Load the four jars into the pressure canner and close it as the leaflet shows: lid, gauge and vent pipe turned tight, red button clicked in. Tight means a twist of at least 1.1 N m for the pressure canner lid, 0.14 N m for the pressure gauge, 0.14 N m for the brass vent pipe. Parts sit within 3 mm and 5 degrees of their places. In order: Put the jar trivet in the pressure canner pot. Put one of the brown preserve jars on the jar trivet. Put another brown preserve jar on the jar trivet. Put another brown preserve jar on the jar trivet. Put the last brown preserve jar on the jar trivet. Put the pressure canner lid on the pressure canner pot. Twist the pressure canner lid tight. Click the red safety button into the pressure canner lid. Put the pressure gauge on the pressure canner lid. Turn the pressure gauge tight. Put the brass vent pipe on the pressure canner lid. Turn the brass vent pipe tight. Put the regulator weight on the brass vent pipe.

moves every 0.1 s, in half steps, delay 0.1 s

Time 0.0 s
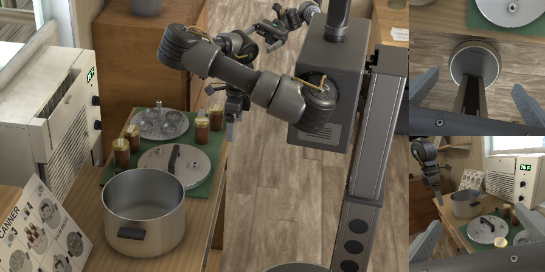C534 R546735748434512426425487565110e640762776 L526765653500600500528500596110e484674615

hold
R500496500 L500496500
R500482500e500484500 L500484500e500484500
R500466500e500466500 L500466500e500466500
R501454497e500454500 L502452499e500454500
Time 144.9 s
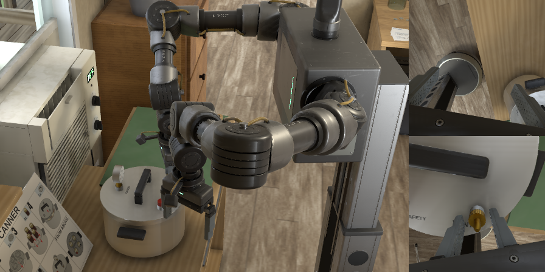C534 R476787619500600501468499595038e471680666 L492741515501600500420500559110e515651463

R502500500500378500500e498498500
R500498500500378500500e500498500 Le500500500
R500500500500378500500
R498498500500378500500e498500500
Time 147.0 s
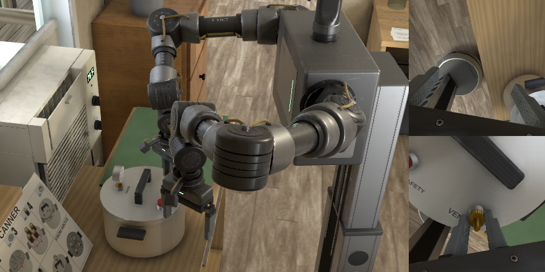C534 R476787619500600500440500580024e472689672 L492741515500600500420500559110e516652463

R500500500500622500500
R500500500500620500500
R500500500500622500500e500500500
R500500500500620500500
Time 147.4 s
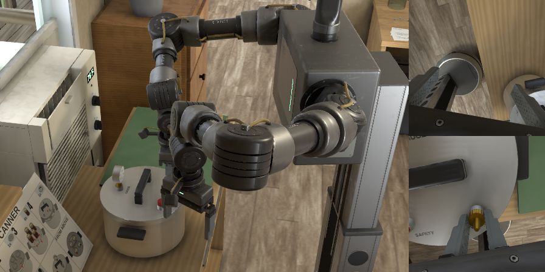C534 R476788619500600500523500597024e472693674 L492741515500600500420500559110e516652463

R500500500500620500500e500500500
R500500500500622500500e500496496
R500500500500622500500
R500500500500620500500e500502500
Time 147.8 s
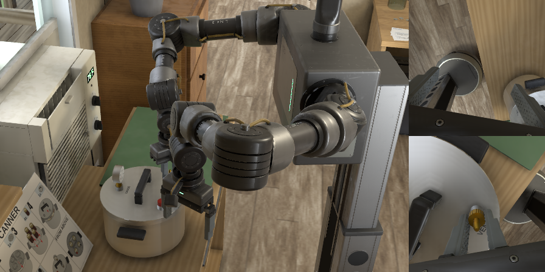C534 R476788619500600500590500544024e472693673 L492741515501600500420500559110e516652463

R500500500500620500500e498492496
R500500500500622500500
R500500500500622500500e500500500
R500500500500622500500e500498496
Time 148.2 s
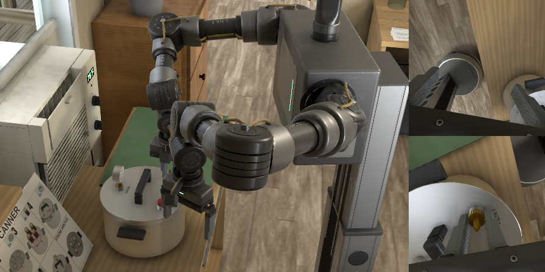C534 R476788619500600500586500449024e472693673 L492741515500600500420500559110e516652463

R500500500500614500500
R500500500500574500500e500504506
R500500500500528500500
hold
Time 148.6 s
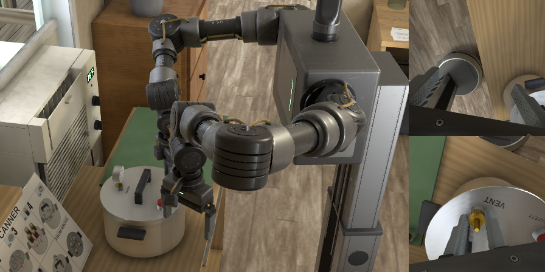C534 R476788619500600500539500408024e472693674 L492741515500600500420500559110e516652463

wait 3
R502500500
hold
hold
R502500500500500500514
hold
hold
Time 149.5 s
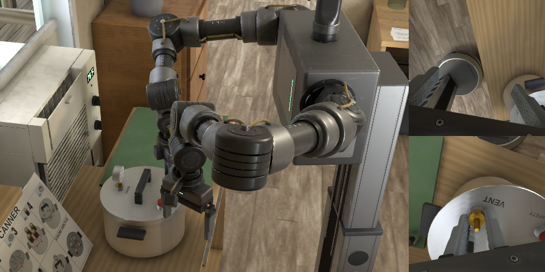C534 R476788619500600500537500407024e472693673 L492741515501600500420500559110e516652463

hold
R500500500500474500500
R500500500500428500500
R500500500500392500500
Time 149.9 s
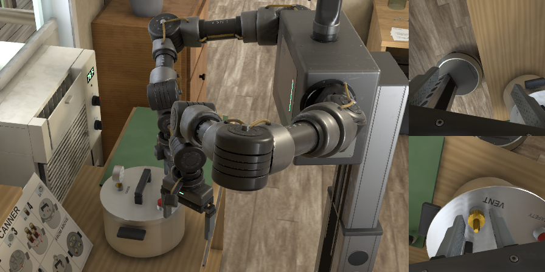C534 R476788619500600500543500410038e472693673 L492741515500600500420500559110e516652463

R500500500500380500500e497478488
R500500502500378500500
R500498500500378500500
R500498500500378500500e497476486
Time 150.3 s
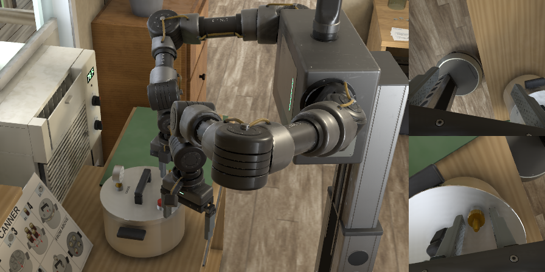C534 R476788619500600500595500470038e472689672 L492741515501600500420500559110e516652463

R500498500500378500500
R500500500500378500500e497472488
R500500500500380500500
R500500500500378500500
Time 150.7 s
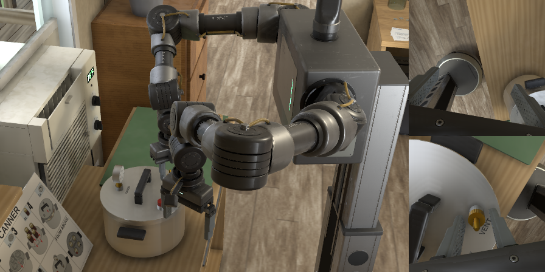C534 R476788619500600500584500555038e471684669 L492741515500600500420500559110e516652463

R500498500500378500500e499476484
R500500502500378500500e499484492 Le500502500
R502498500500378500500e500496500 Le500500498
R502500500500380500500
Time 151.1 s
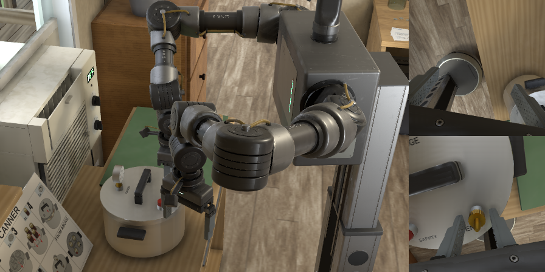C534 R476788619500600500511500599038e471680666 L492741515500600500420500559110e516652463

R500500500500378500500e498498500
R500500500500378500500
R500498500500380500500e498502504
R500498500500378500500
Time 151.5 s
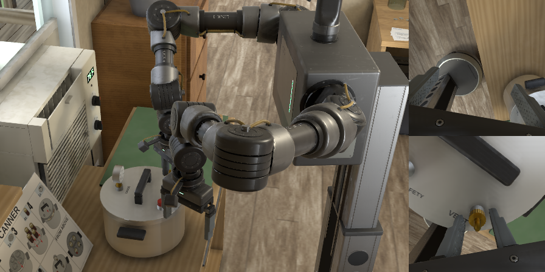C534 R477788619500600500431500572038e471679666 L492741515501600500420500559110e516652463

R500500502500378500500e500498498
R500500500500378500500e498502502
R500502500500378500500
R500500500500406498462
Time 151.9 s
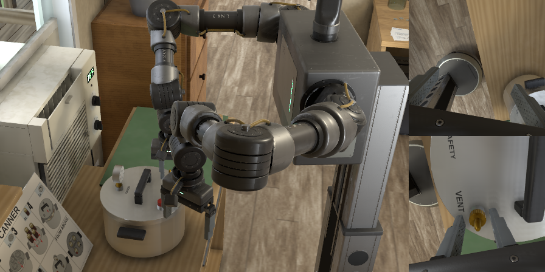C534 R476787619500600500400500491038e471679666 L492741515500600500420500559110e516652463

R500498500500452500500
R500500500500486500500
hold
hold
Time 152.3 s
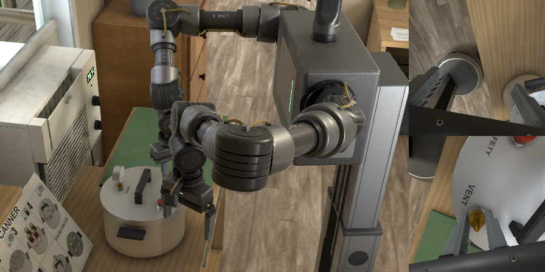C534 R476788619500600500413500450023e471678665 L492741515500600500420500559110e516652463

hold
R500500500500526500500
R500500500500574500500
R500500500500608500500
R502500502500620500500
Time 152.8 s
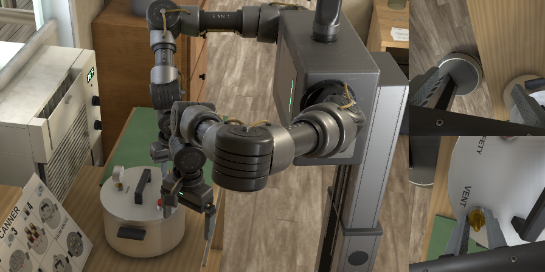C534 R476788619500600500404500472023e471680666 L492741515501600500420500559110e516652463

R502500502500622500500
R502500502500622500500
R502500500500622500500
R502500500500620500500e503522508
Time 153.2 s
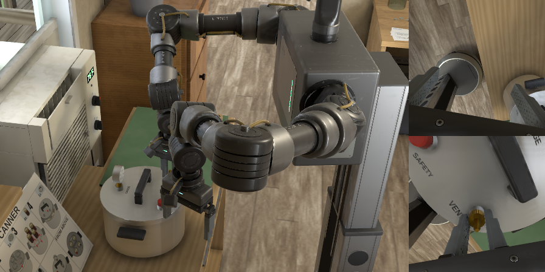C534 R476788619500600500417500556023e471685670 L492741515501600500420500559110e516652463

R502502500500622500500
R502502500500622500500
R502502500500622500500e503520508
R502502500500622500500
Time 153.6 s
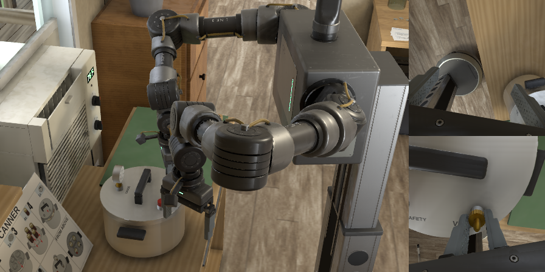C534 R476788619500600500490500600023e472690672 L492741515501600500420500559110e516652463

R502502500500620500500
R502502500500620500500e500500500
R502502500500622500500
R502502500500622500500e500502500
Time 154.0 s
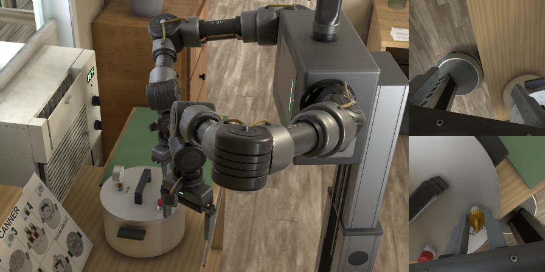C534 R476788619500600500570500571023e472693673 L492741515500600500420500559110e516652463

R502502500500622500500e500498496
R502502498500622500500
R502502498500622500500e500504502
R502502498500622500500e498492498
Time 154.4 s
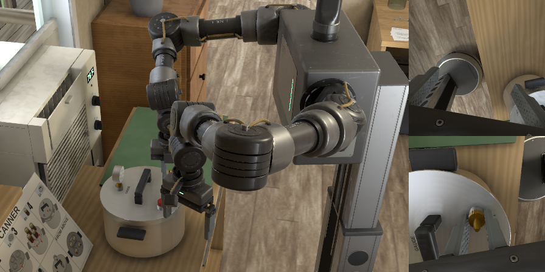C534 R476788619500600500598500480023e472693674 L492741515501600500420500559110e516652463

R502502498500622500500
R502502498500622500500
R500502500500596500500e503514508
R502502500500550500500
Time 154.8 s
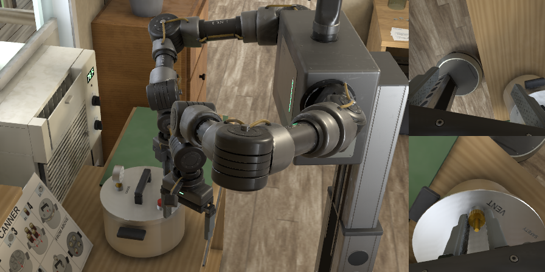C534 R476788619500600500557500418024e472694674 L492741515500600500420500559110e516652463

hold
R500500500500504500500
hold
R500500500500502500522
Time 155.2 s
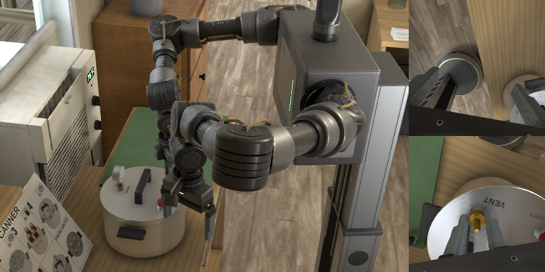C534 R476788619500600500538500407024e473694674 L492741515500600500420500559110e516652463

hold
hold
hold
R500496500
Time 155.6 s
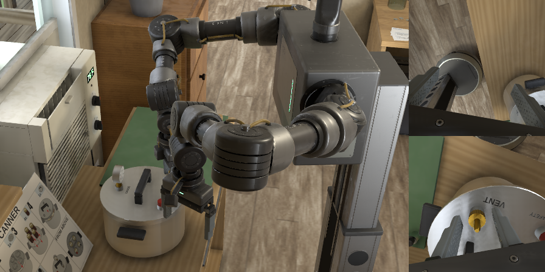C534 R476788619500600500537500407046e473695674 L492741515500600500420500559110e516652463

R500476500
R500454502498496500500e494450504
R493440513498478504500e495430512
R484440525497456508500e498430528
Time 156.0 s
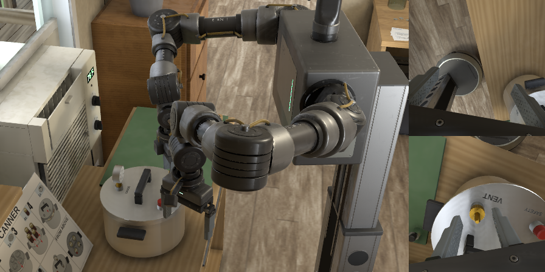C534 R476780620499600499543500410046e472686675 L492741515501600500420500559110e516652463

R477470538497436512500
R472504546497424516512
R468522549500418520500
R468530549502418520500
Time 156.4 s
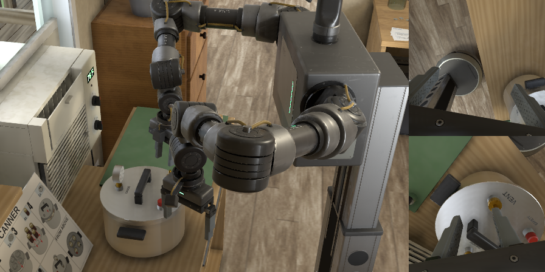C534 R471777627490599495577505436046e473681683 L492741515500600500420500559110e516652463

R468530549504418522500e519512563
R470530549506418524500
R470530547510420525500
R470532549512420527500
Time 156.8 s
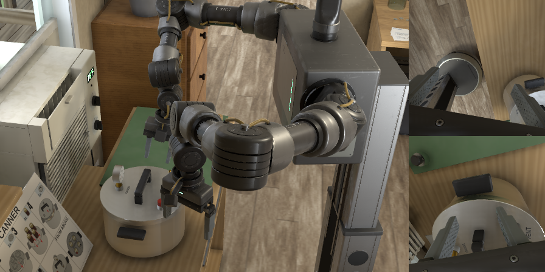C534 R464784637479597489598520491058e477684696 L492741515501600500420500559110e516652463

R470530547512420527500e529516562
R470530549516420529500e529512560
R470528549519420531500
R470528549521422530500e544534567
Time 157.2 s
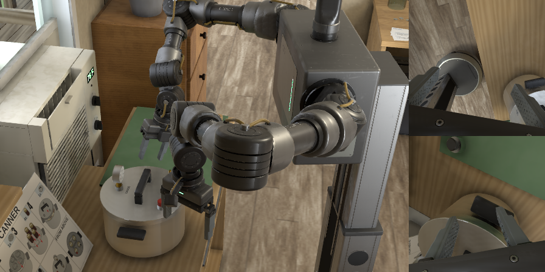C534 R457791649466593484576537553058e484689711 L492741515500600500420500559110e516652463

R470528549523424532500e547538564
R470528549525424534500e553544562
R470528547527426534500e548536552
R468530547529428534500e546536544
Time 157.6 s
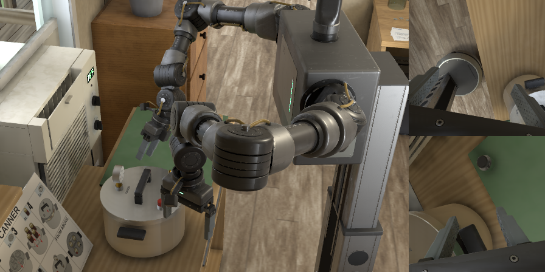C534 R451796657457588479534537586058e492695721 L492741515500600500420500559110e516652463

R466532545531428536500
R463536543531430538500e534534525
R459544537531436538500e523542508
R454552530531444534500e509544491
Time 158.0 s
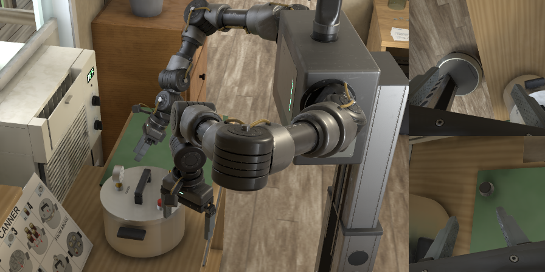C534 R444803667447581474479517596058e499702728 L492741515500600500420500559110e516652463

R461546513522462522500e501542482
R470536498511480513500e503538484
R483520493e503528490
R496506496500498502500e502512496
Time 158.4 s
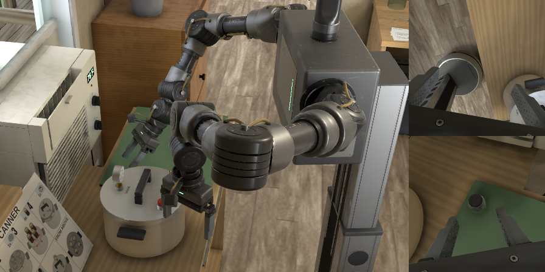C534 R436812670442577472456500590058e501711725 L492741515501600500420500559110e516652463

hold
hold
R500500500
R492510497
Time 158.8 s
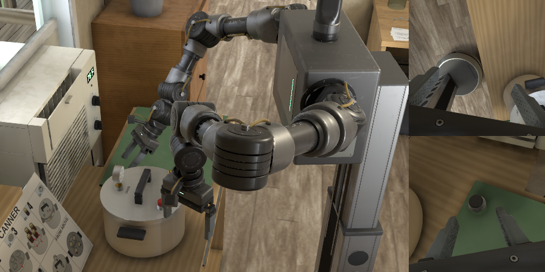C534 R436812670442576471456500590058e501712725 L492741515500600500420500559110e516652463

R479528490
R471542484
R466546483
R471540486
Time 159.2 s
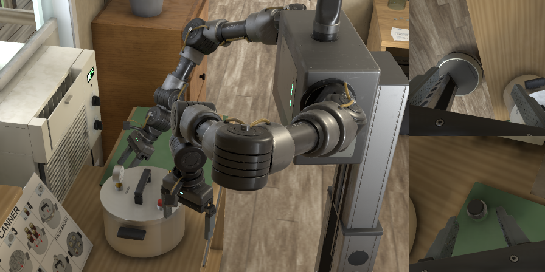C534 R431820667442577471455500589058e498718718 L492741515500600500420500559110e516652463

R479530490500502500500
R487518493
hold
hold
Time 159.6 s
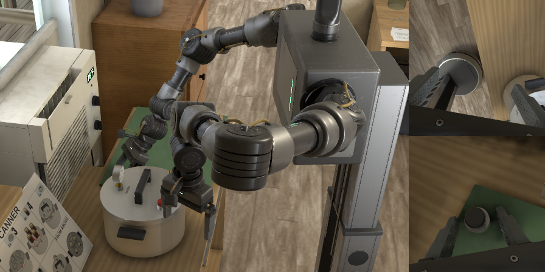C534 R428824665442577472456500590058e497722713 L492741515500600500420500559110e516652463

hold
R500500500500500500460
R500500500500500500460
R500500500500500500460
hold
R500498500500500500460
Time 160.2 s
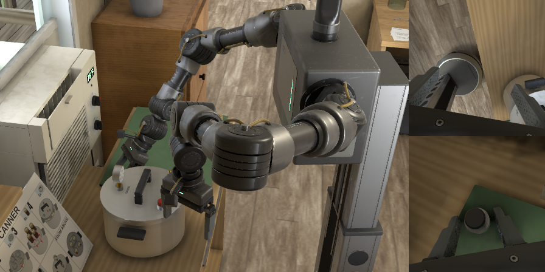C534 R428825665442577472456500590044e496722713 L492741515500600500420500559110e516652463

R502498500500500500490
R500486500500500500490
R500462500500500500490
R500430500
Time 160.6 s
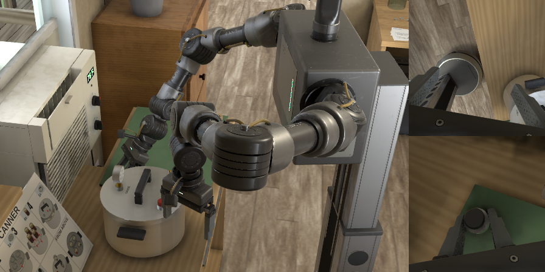C534 R428824665442577472456500590033e496721713 L492741515501600500420500559110e516652463

R502406500500498500500e495430543
R491394493500496500500
R474402480500492500500
R475412458500484500500
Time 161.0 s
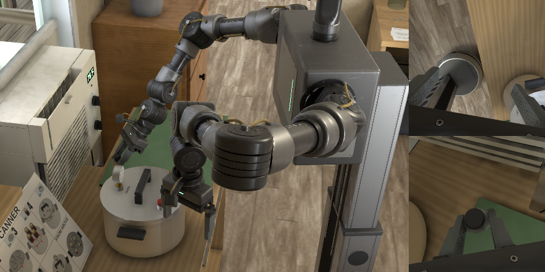C534 R427806665442577471455500589033e496709721 L492741515501600500420500559110e516652463

R493418432500476500500
R520422420500470500500
R543428416500470498500
R560432419500472498500e488458495
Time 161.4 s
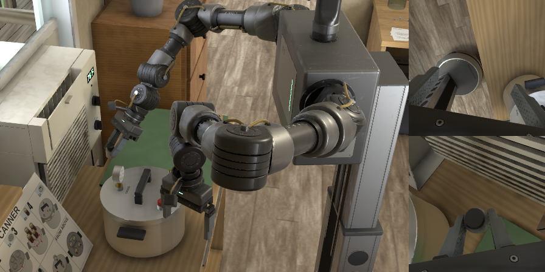C534 R426789653448577463442500581033e492698720 L492741515501600500420500559110e516652463

R568438420500472500500e487460493
R574444422498472500500e489466493
R578448425498474500500e489470489
R585452429500476500500
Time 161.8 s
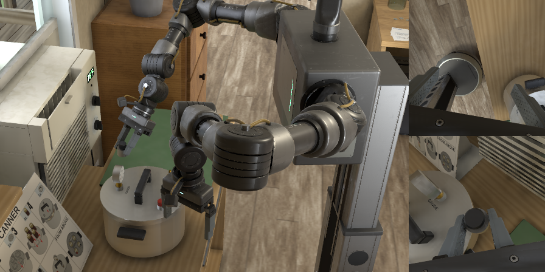C534 R439776636456577453427500568033e490690719 L492741515501600500420500559110e516652463

R591456436500476500500
R600462446500478498500
R605470459500480498500
R598494472500484500500
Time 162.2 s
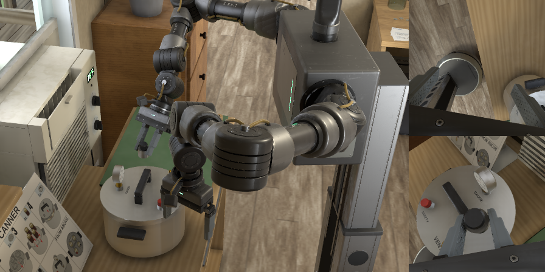C534 R458767623465577446416500555033e487685717 L492741515501600500420500559110e516652463

R583524481498488500500e502532498
R555542489498492498500
R526546496
R506536500500498500500
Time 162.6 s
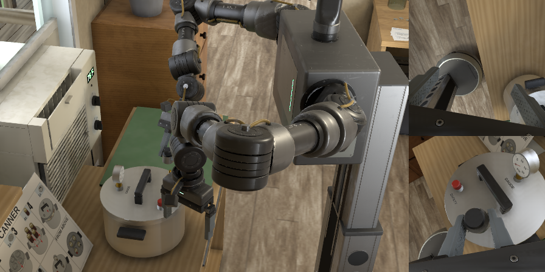C534 R475770618470577443412500547033e487690716 L492741515500600500420500559110e516652463

R500518500
hold
hold
hold
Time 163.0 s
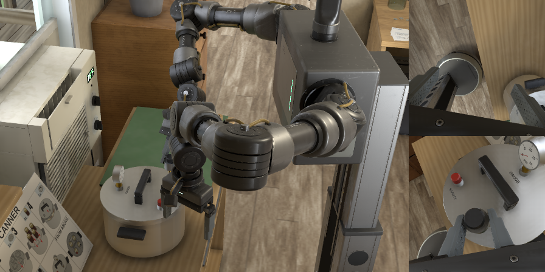C534 R476775618471577443411500546033e488695716 L492741515501600500420500559110e516652463

hold
R500510500
R500522498
R502526498
